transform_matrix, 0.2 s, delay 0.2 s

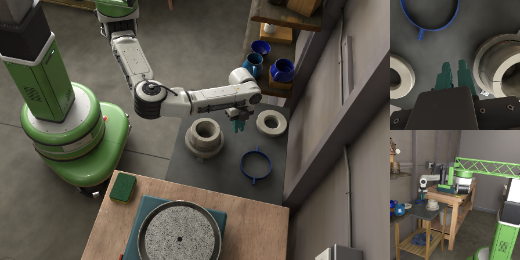R 821 -167 104, 11 -18 -98, -84 -55 1, 14. Base. Camera 753 -964 1266, -7 54 -84, 98 20 5
matrix: 0.536 -0.837 0.114 0.821 -0.816 -0.548 -0.183 -0.167 0.216 0.006 -0.976 0.104; gripper: 0.014
base: 0.000 0.000 0.000

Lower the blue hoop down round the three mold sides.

matrix: 0.273 -0.958 0.091 0.869 -0.906 -0.288 -0.311 -0.174 0.324 0.002 -0.946 0.077
